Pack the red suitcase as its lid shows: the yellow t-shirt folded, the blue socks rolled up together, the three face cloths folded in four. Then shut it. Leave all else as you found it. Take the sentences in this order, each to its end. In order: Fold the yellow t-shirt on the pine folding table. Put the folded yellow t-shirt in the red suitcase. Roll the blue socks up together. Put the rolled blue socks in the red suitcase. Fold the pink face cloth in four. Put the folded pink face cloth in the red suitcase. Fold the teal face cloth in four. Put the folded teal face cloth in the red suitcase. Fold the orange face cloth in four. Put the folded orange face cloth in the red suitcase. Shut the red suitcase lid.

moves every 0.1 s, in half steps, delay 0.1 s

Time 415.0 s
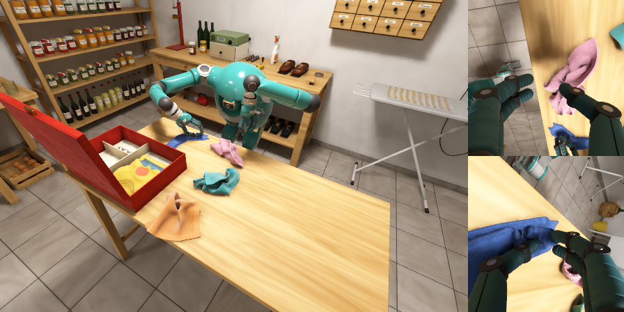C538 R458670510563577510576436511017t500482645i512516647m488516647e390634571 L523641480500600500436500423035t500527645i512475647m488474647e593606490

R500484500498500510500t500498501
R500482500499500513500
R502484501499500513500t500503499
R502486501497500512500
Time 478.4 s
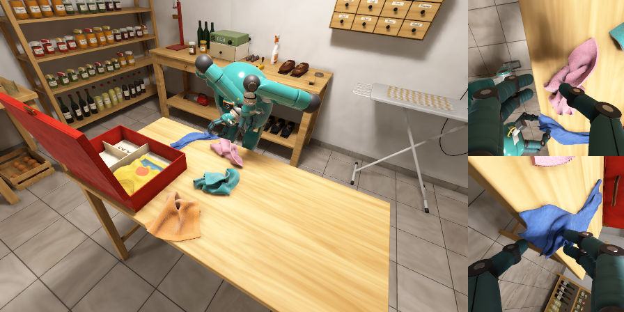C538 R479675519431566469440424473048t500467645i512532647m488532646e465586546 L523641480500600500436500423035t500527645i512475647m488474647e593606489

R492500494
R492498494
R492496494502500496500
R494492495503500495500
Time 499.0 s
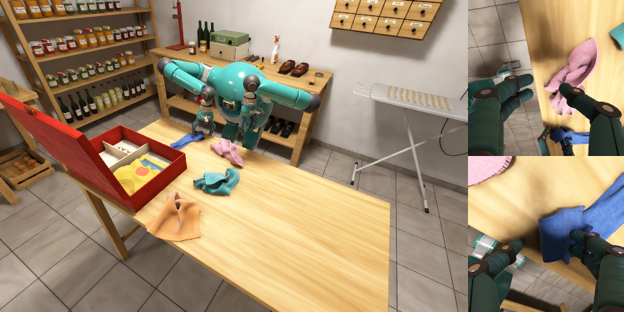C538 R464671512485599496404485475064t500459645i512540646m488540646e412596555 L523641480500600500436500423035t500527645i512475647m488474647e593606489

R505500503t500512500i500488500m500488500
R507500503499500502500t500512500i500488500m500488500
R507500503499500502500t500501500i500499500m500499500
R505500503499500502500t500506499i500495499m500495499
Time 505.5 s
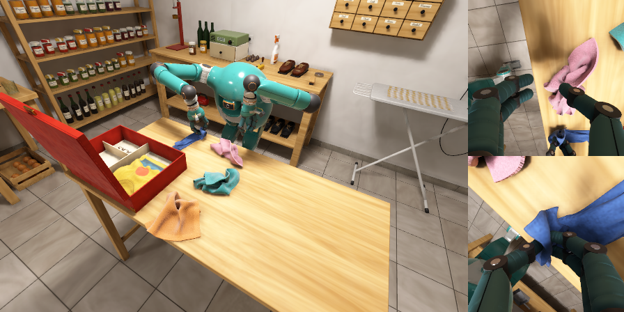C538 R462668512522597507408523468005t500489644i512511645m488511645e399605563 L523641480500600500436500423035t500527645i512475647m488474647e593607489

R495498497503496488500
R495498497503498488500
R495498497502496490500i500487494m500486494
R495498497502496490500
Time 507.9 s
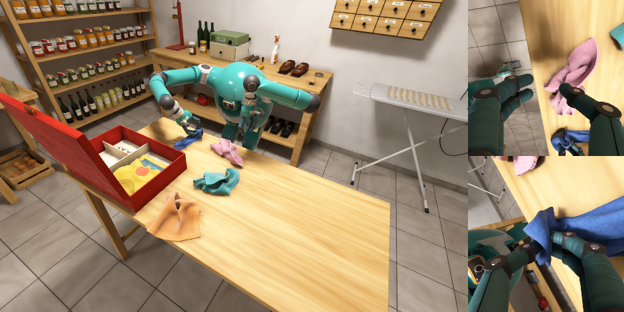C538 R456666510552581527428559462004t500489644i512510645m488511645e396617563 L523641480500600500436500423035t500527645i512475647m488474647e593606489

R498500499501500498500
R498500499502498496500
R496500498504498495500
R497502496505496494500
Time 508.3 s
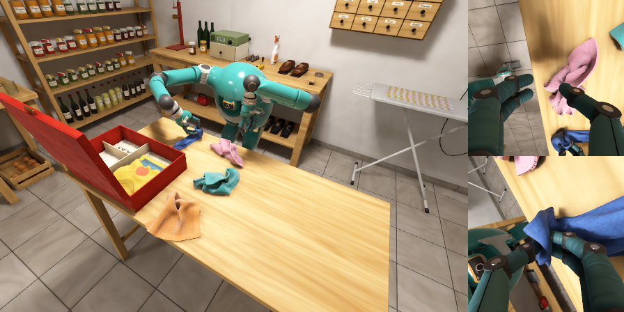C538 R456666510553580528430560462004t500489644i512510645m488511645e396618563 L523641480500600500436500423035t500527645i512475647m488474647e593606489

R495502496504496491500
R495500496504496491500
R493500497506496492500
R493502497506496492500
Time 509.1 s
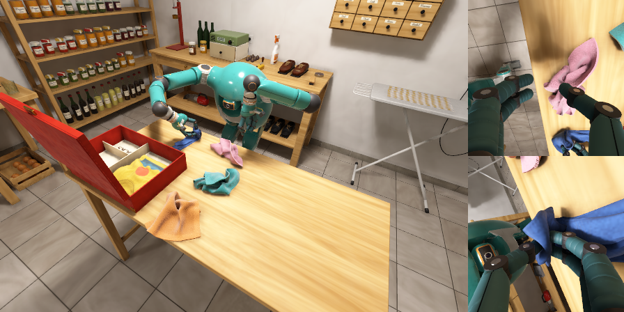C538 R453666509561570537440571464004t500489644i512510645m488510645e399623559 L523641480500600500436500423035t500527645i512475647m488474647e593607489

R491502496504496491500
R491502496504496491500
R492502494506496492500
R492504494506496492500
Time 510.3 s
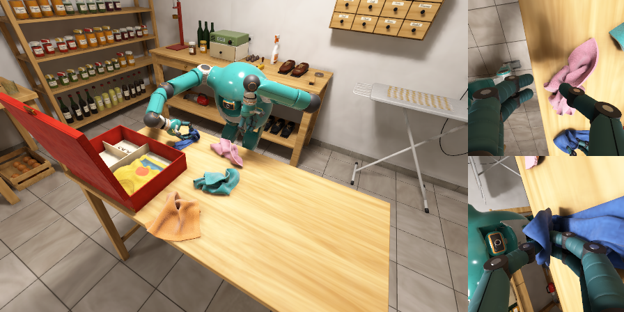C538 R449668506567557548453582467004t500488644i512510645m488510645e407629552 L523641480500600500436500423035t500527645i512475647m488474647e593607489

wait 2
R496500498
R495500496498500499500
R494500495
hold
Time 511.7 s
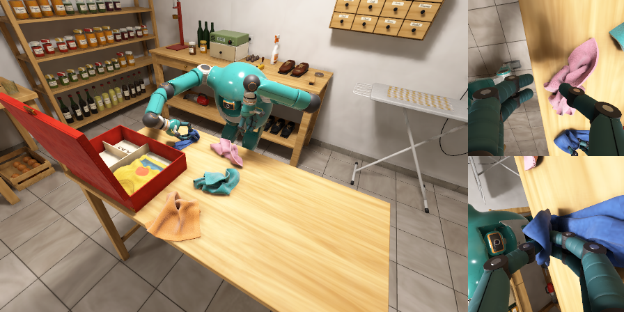C538 R448668505566558547452581466004t500488644i512510645m488510645e408629552 L523641480500600500436500423035t500527645i512475647m488474647e593607489

R495488497478500527500t500496499i500507500m500507500e473454520
R495492497480500528500t500484501i500517501m500517501
R495496496480500528500t500481502i500518502m500518502
R495500496480500528500t500485501i500514501m500514501
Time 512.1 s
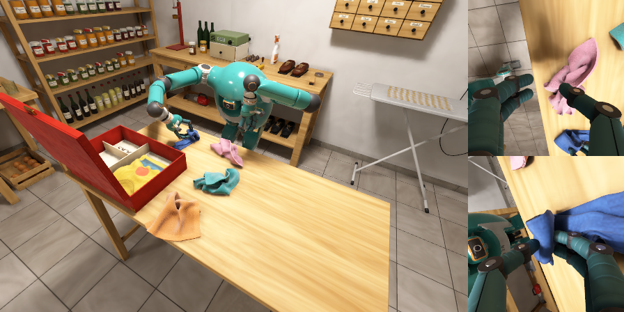C538 R446666504552577537438564455024t500479645i512520646m488520646e403621556 L523641480500600500436500423035t500527645i512475647m488474647e593606490

R496498498480500528500t500494500i500506500m500506500
R496498498480500528500t500499500i500502500m500502500
R497500496480502528500
R497504496480502528500
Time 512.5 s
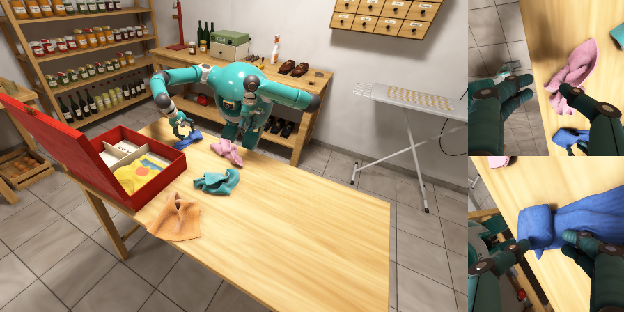C538 R445667503534591524426542447043t500470645i512529646m488529646e400614559 L523641480500600500436500423035t500527645i512475647m488474647e593606490

R498506499480500528500
R498504499481500526500e498470510
R498502499488500516500
hold
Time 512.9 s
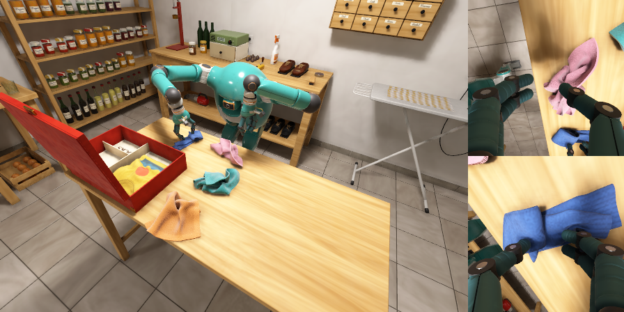C538 R444668502516598511420519443042t500470645i512529646m488530646e399608561 L523641480500600500436500423035t500527645i512475647m488474647e593606489

hold
R500500500500500500500
hold
Rt500504500i500496500m500496500
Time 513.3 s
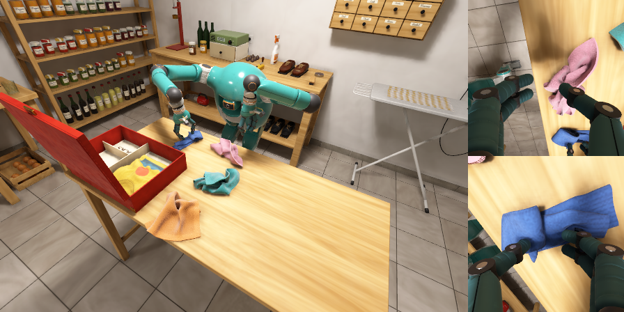C538 R444668502515598510420518443042t500470645i512529646m488530646e399607562 L523641480500600500436500423035t500527645i512475647m488474647e593607489

R502502501505500494500t500512500i500488500m500488500
R504502502508500488500t500512500i500488500m500488500
R504502500511500485500t500508500i500492500m500492500
R504502500511500485500t500506498i500495499m500496499
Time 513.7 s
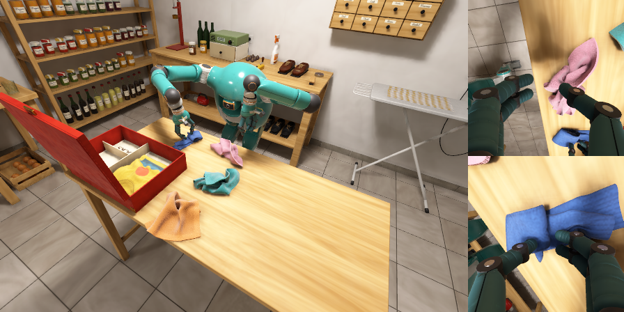C538 R444668503520597514421524444021t500481646i512519647m488519647e399609561 L523641480500600500436500423035t500527645i512475647m488474647e593607489

R504502500511500485500t500503500i500497500m500497500
R504502502509500485500t500505499i500496499m500496499
R504504502509500485500t500511496i500491497m500491497
R504504502511500485500t500501500i500499500m500499500
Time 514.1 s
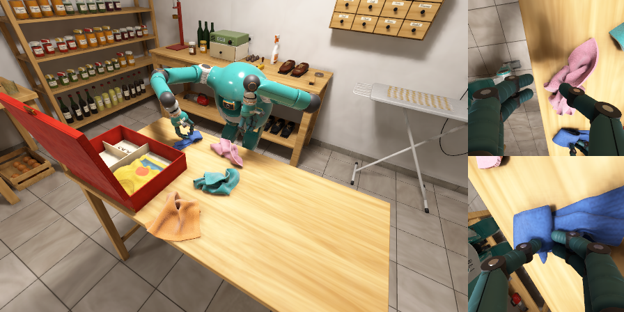C538 R446668503532592522425539447008t500488644i512513645m488513645e400613560 L523641480500600500436500423035t500527645i512475647m488474647e593607489

R504502500511500485500t500503499i500497499m500497499
R506502501511500485500i500499500m500499500
R506502501511500485500t500501500i500499500m500499500
R504502502509500485500t500499501i500501501m500501501
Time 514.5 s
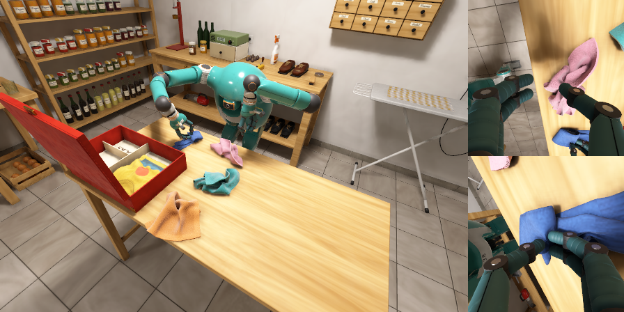C538 R447669503541587529429550450004t500490643i512511645m488511645e401616558 L523641480500600500436500423035t500527645i512475647m488474647e593607489

Rt500498501
Rt500498501
hold
Rm500501501
Rt500499501i500501501
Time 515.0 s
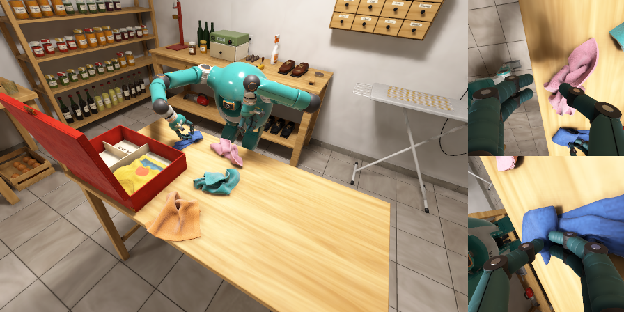C538 R447669504546583532432555452008t500488645i512512646m488513647e402619557 L523641480500600500436500423035t500527645i512475647m488474647e593607489

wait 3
R502496501499500502500i500499500
R504490502497502505500
R507486503496504509500e497472507
R509484504494504513500t500497500i500502500m500501500e496470509
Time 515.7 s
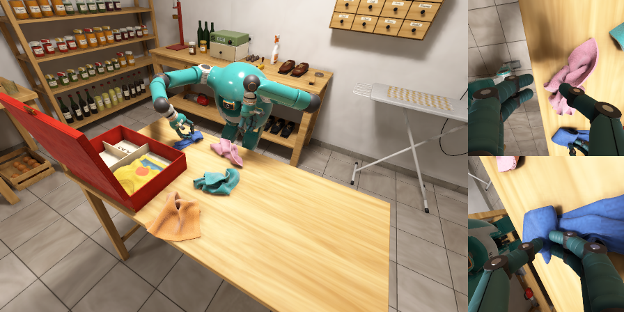C538 R448667504544585530430553452008t500487645i512512647m488513647e401618557 L523641480500600500436500423035t500527645i512475647m488474647e593607489

R507486503492504512500
R505492504494504508500
hold
R502498501
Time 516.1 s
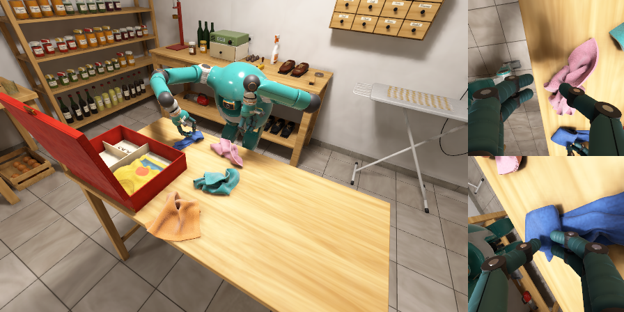C538 R449665505538589525425545451013t500484645i512514647m488514647e400612560 L523641480500600500436500423035t500527645i512475647m488474647e593606490

hold
R500500500
Rt500498500i500503500m500503500
R501496498501500498500t500489500i500511500m500511500
R504490495502498496500t500481500i500519500m500519500
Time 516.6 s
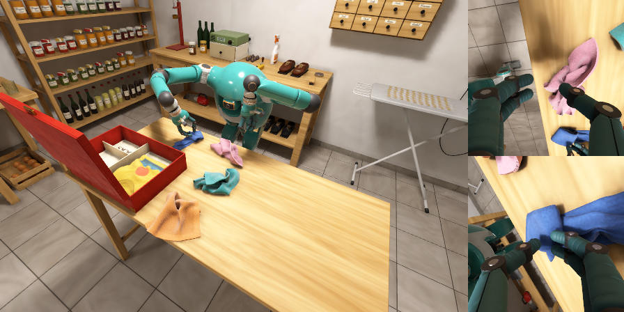C538 R449665505538589525425546451014t500484645i512515647m488515647e400612560 L523641480500600500436500423035t500527645i512475647m488474647e593606490

R506488492504498495500t500478500i500522500m500522500
R507488490505498494500
R509490491504496491500
R508494493504496491500i500504500
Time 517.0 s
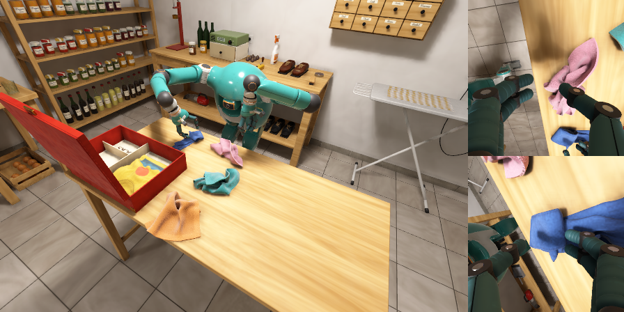C538 R450663503541587528428549452057t500462646i512536647m488536647e402613557 L523641480500600500436500423035t500527645i512475647m488474647e593606490

R505500494506498492500
R506504496506498492500
R505510498505498494500
R506518501505498494500
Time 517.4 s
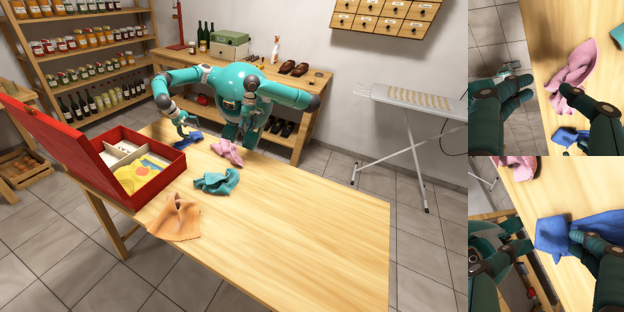C538 R452662502546583532432556452063t500459645i512540647m488539647e405615555 L523641480500600500436500423035t500527645i512475647m488474647e593606490

R512516508504500495500
R518508513503500495500
R521500516502502496500
R520498518
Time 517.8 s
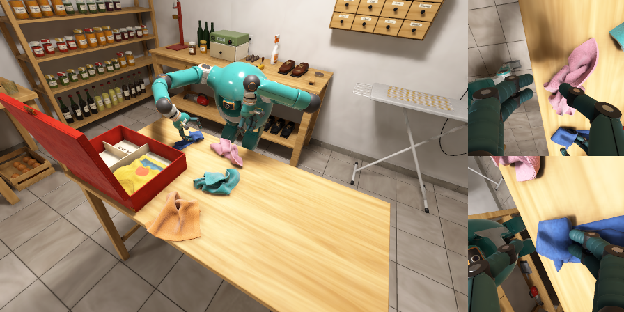C538 R455665503549580535435560454063t500459645i512540647m488539647e405618555 L523641480500600500436500423035t500527645i512475647m488474647e593606489

R517490515500504500500
R515482511499506502500
R510478507498506504500
R506480505498504504500
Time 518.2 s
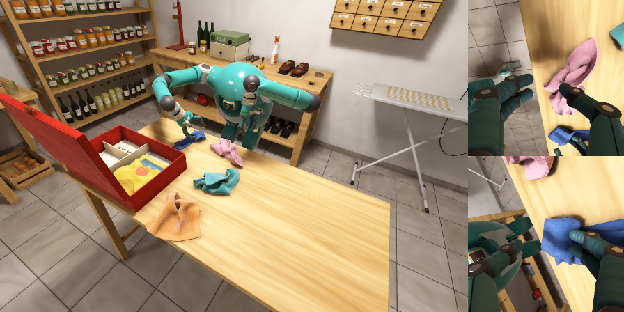C538 R458663506550580533433560456063t500459645i512540647m488539647e402617557 L523641480500600500436500423035t500527645i512475647m488474647e593606490

R504488502
hold
hold
hold
hold
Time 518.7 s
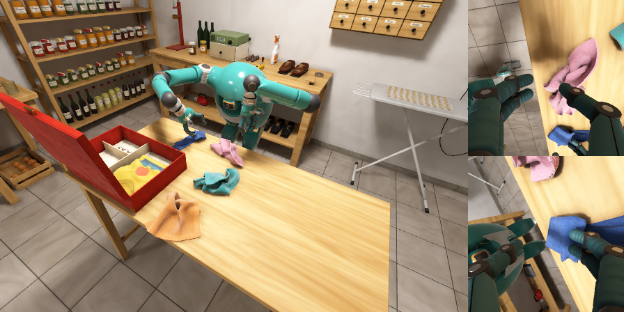C538 R459660507549581532432559456063t500459645i512540647m488539647e402615557 L523641480500600500436500423035t500527645i512475647m488474647e593606490

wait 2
R499500502498502504500t500493500i500507500m500507500
R499500502495502506500t500485500i500515500m500515500
R496498503493502510500t500485500i500515500m500516500e493482510
R497500505492502512500
R497500505491502514500
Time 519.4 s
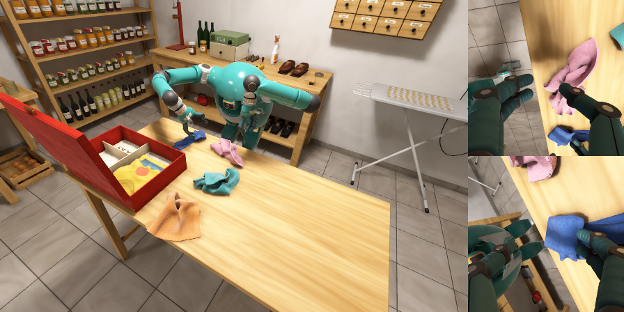C538 R459660507546584529429554455088t500447646i512552647m488552647e401613558 L523641480500600500436500423035t500527645i512475647m488474647e593606489

R497500505491502514500
R498502504491502514500
R500502504491502514500
R500502504493502515500
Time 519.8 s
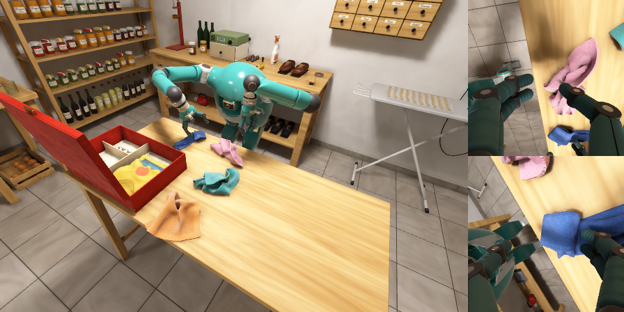C538 R458660508536591522422542453096t500443646i512556647m488556647e400608561 L523641480500600500436500423035t500527645i512475647m488474647e593607489

R500502504493502515500
R501502503491502514500
R501502503491502514500
R503504504492502512500
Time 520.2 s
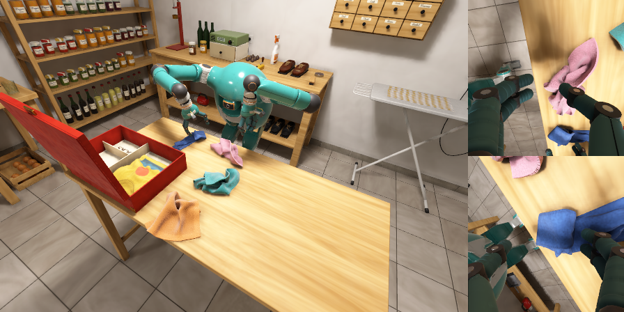C538 R458661509528595516418533452096t500443646i512556647m488557647e400606561 L523641480500600500436500423035t500527645i512475647m488474647e593607489

R505504503494502513500
R505506503493504515500e509476500
R507506503491502514500
R506506505491502514500
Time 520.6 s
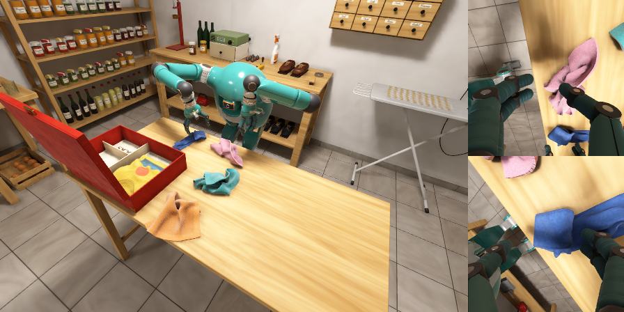C538 R459662509519598511415522453096t500443646i512556647m488557647e401602561 L523641480500600500436500423035t500527645i512475647m488474647e593606489

R506510505493502515500
R507510503493504515500
R507510503493504515500
R505512503491502514500
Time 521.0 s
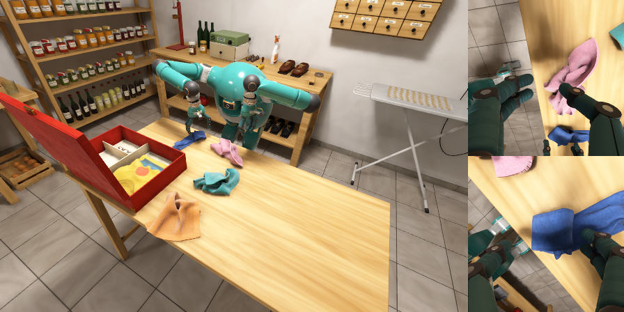C538 R460664510509600505412510453096t500443646i512556647m488557647e403599561 L523641480500600500436500423035t500527645i512475647m488474647e593606490

R505516503491502514500
R505520503493502515500
R504522502494502513500
R502524501495500511500
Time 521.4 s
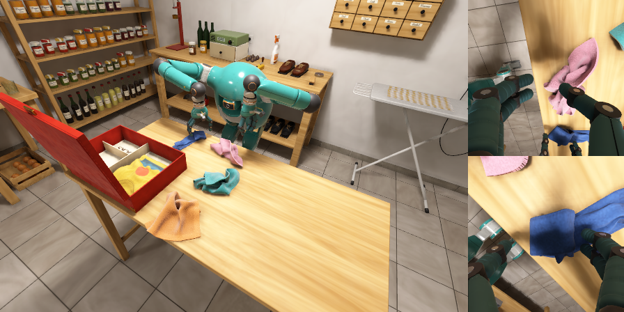C538 R461667511498600499411498454096t500443646i512556647m488557647e406598559 L523641480500600500436500423035t500527645i512475647m488474647e593606490

R500524500497500507500
R500516500498500504500
hold
hold
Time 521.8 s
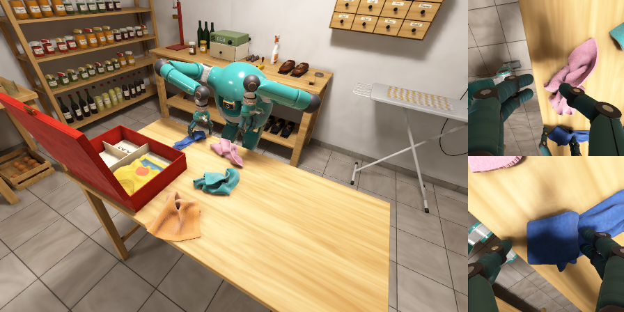C538 R461671511493600496411492455096t500443646i512556647m488557647e407598557 L523641480500600500436500423035t500527645i512475647m488474647e593606490

hold
R505500504499500502500t500512500i500493500m500492500
R510500507498500504500t500515500i500489500m500488500
R512500508498500504500i500489500m500488500
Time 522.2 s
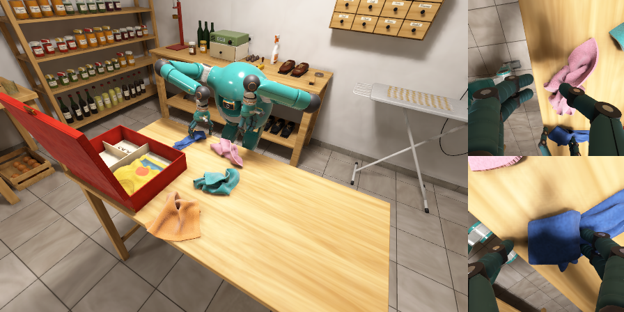C538 R462671511492600496411491455086t500449646i512552647m488553647e407598557 L523641480500600500436500423035t500527645i512475647m488474647e593606490

R510500507498500504500t500505500i500489500m500488500
R507500503498500504500i500489500m500490500
R507500503498500504500t500502500i500495500m500495500
R507500503498500504500t500505500i500496500m500496500
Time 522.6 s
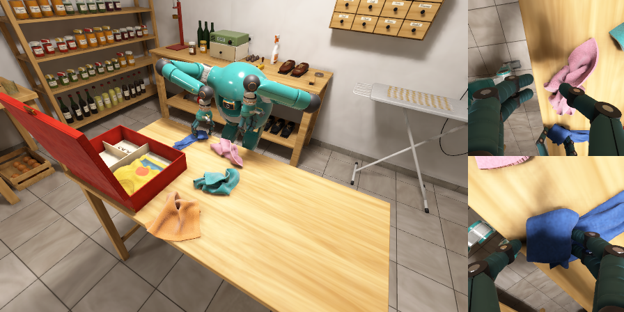C538 R464671512489599494412488455065t500457646i512539647m488539647e409597556 L523641480500600500436500423035t500527645i512475647m488474647e593606489

R507500503498500504500t500501500i500496500m500496500
R505500503498500504500t500507499i500489499m500489499
R505500504498500504500t500503500i500498500m500498500
R505498504498500504500i500502500m500502500
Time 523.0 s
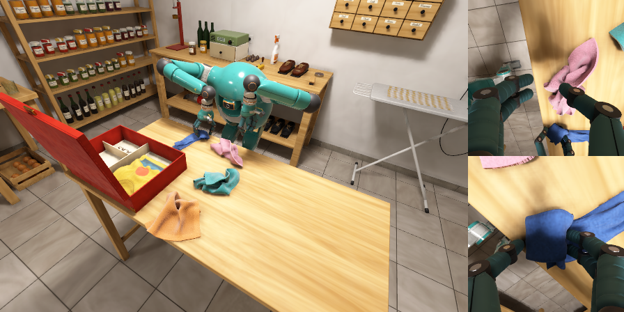C538 R465671513486599493412485455053t500462645i512532647m488532646e411597555 L523641480500600500436500423035t500527645i512475647m488474647e593606490

R505498503498500504500
R505498503497500505500
R504500502
R504500502498500504500
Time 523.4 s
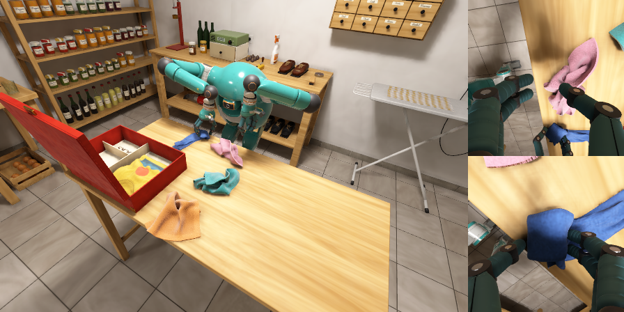C538 R466671514483598491413481455056t500463646i512536647m488535647e413595555 L523641480500600500436500423035t500527645i512475647m488474647e593606490

R502500501498500504500
hold
hold
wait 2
R502500501498500504500t500509500i500491500m500492500
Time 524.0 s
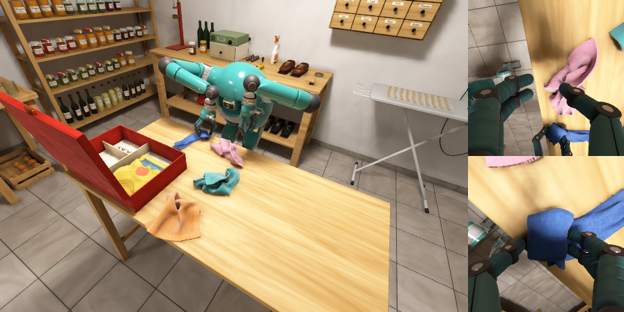C538 R466671514481598491413479455056t500463646i512536647m488535647e414595554 L523641480500600500436500423035t500527645i512475647m488474647e593606490

R504498502497502505500t500512500i500488500m500488500
R505498503497502505500t500512500i500488500m500488500
R505500503497502505500t500505499i500496499m500496499
R507500503497502505500t500513496i500490497m500490497
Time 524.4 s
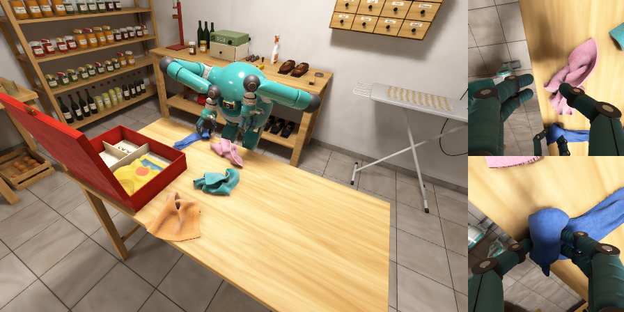C538 R467671514477597489413475457032t500475646i512524647m488524646e416594553 L523641480500600500436500423035t500527645i512475647m488474647e593606489

R507500503497502505500t500521492i500484495m500484495
R507500503497502505500t500520493i500484496m500485496
R507500503497502505500t500511497m500490498
R507500503497504505500t500502501i500496500m500497501
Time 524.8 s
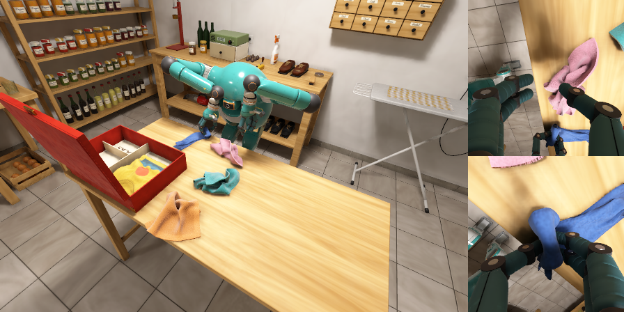C538 R468671515474596488414471459004t500491640i512513643m488512643e418593552 L523641480500600500436500423035t500527645i512475647m488474647e593606490

R507500503498504504500t500500501i500498500m500499501
R509500504498504504500t500499502i500499501m500500501
R509502504498504504500t500498502
R509502504498504504500t500498502i500500501m500501501
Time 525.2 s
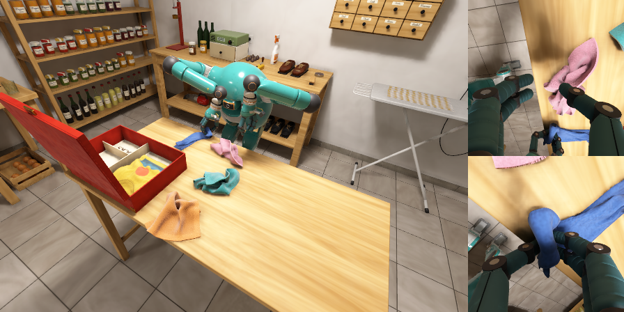C538 R470671516470595487414467462008t500488644i512513645m488513645e422592550 L523641480500600500436500423035t500527645i512475647m488474647e593606490

R508502506498504504500
hold
Rt500499500
hold
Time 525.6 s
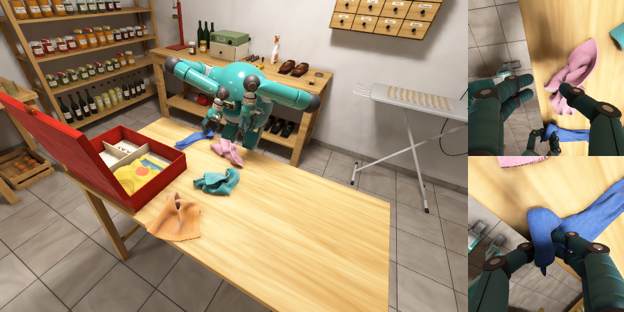C538 R471671516468594487413466464011t500486645i512514646m488514646e424592550 L523641480500600500436500423035t500527645i512475647m488474647e593606490

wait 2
R499500497502504496500t500503499i500497500m500498500
R497500496503506493500t500509497i500493498m500494498
R496500498504506491500t500514494i500489496m500489496
R497500501503504493500t500514494i500489496m500489496
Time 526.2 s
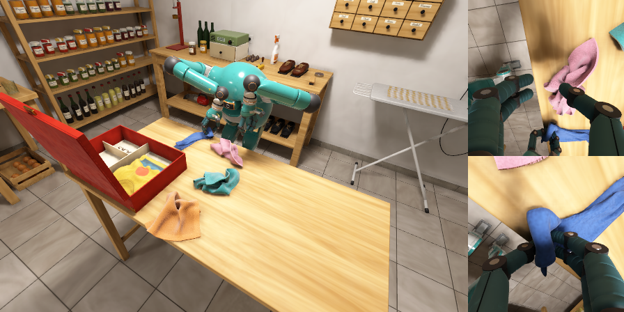C538 R471671516471595489411469466005t500489644i512511646m488511645e422593550 L523641480500600500436500423035t500527645i512475647m488474647e593606489

Ri500489496
R500500500499502497500
R501500498t500513494m500491497
hold
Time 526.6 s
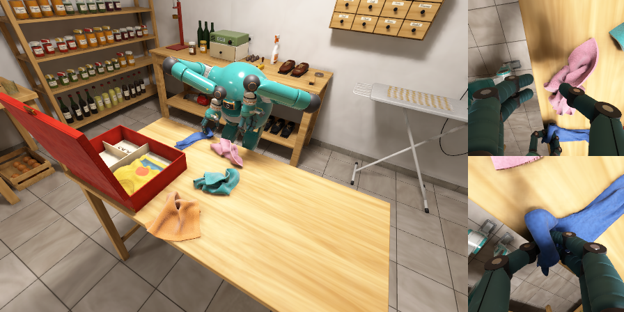C538 R471671516474596490410472467002t500490644i512510645m488509645e421593551 L523641480500600500436500423035t500527645i512475647m488474647e593606490

R500500500
Ri500489496m500490496
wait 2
R500500500501500498500
R498500499502500496500e496494505
R498498499503500493500
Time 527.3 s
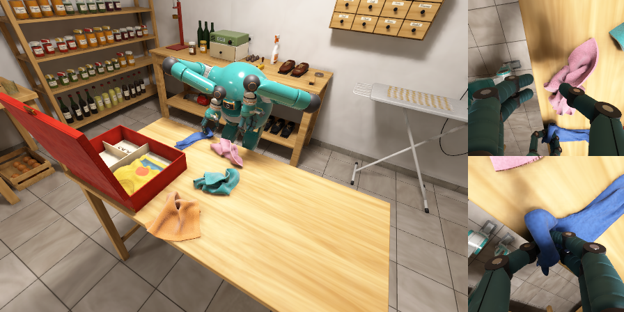C538 R471671516474596490410473467002t500490644i512510646m488509645e420593551 L523641480500600500436500423035t500527645i512475647m488474647e593606489

R498496499504500491500
R496498498505500489500
R496498498503502488500
R496498498503502488500
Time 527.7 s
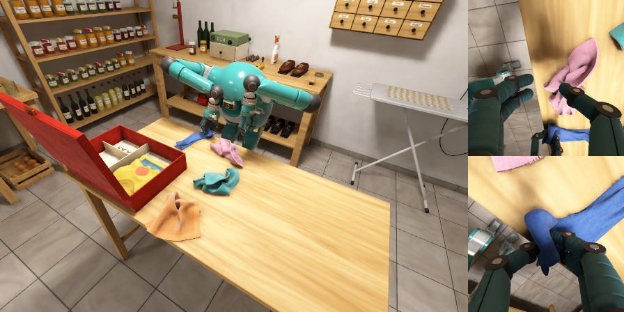C538 R470671516480598493408479467002t500490644i512510646m488509645e418593552 L523641480500600500436500423035t500527645i512475647m488474647e593606490

R496498500505500489500
R496498498505500489500t500514493
R496498498502502490500
R498498499502502490500
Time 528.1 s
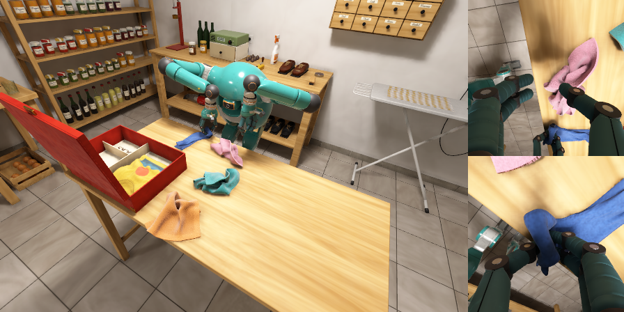C538 R470670516488599496406488467002t500490644i512510645m488509645e413595554 L523641480500600500436500423035t500527645i512475647m488474647e593606490

R498498499505500489500
R496498498505500489500
R496498498503502488500
R496498498503502488500
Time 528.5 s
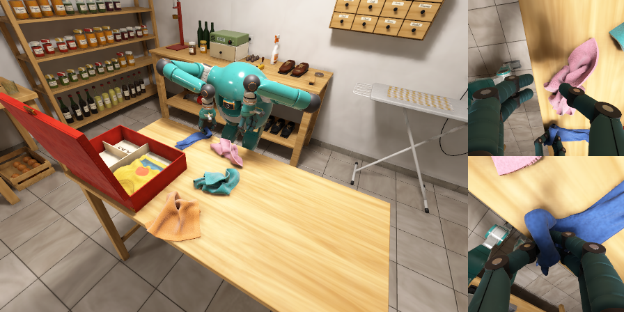C538 R469670515497600500405497468002t500490644i512510645m488508645e409598556 L523641480500600500436500423035t500527645i512475647m488474647e593606490

R495498497503500488500
R496498500505500489500
R496498498505500489500
R496498498502500490500
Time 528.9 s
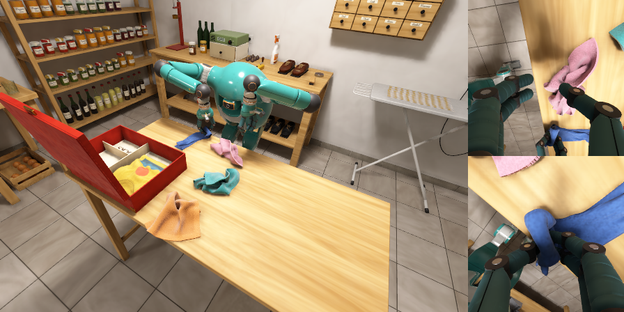C538 R468669515505600503405506468002t500490644i512509645m488508645e406600558 L523641480500600500436500423035t500527645i512475647m488474647e593606490

R496498498503500488500
R496498498503498488500
R495498497503498488500
R494498499505500489500
